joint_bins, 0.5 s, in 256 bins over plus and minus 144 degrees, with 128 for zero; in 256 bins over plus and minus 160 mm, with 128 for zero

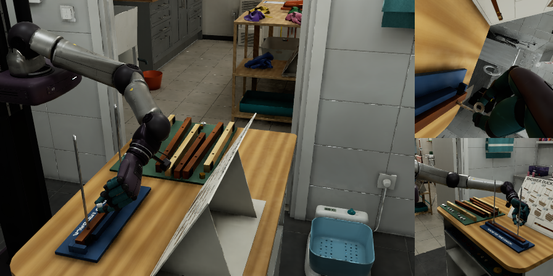R joints -8 109 -97 62 55 54 -9, 527 -416 96, -72 -49 -49, 63 -76 -16, 4, tips 15 33 124, 16 59 125, 7 45 63, -10 41 57, -22 41 52. Torso joints 752. Base. Camera 1011 -1160 689, -26 86 -44, 96 28 0

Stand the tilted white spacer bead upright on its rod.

125 109 132 139 135 127 108 0 128 128 128 128 128 128 128 128 128 128 129 127 127 129 127 129 128 128 128
